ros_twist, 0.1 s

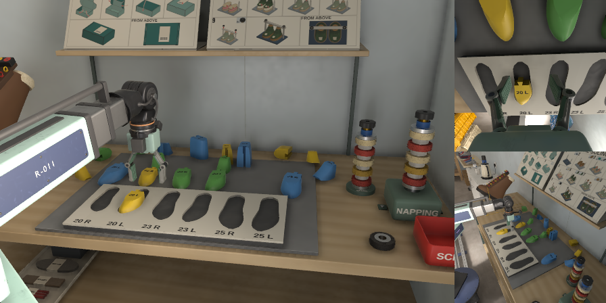R 546 233 72, -1 0 -100, 59 -81 -1, 72. Base. Camera 38 -641 532, 63 68 -37, 73 -68 -2

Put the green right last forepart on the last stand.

twist: {linear: {x: 0.250, y: 0.057, z: -0.024}, angular: {x: 0.00, y: 0.00, z: 0.00}}
gripper: {position: 0.072}
cmd_vel: {linear: {x: 0.000, y: 0.000}, angular: {z: 0.00}}
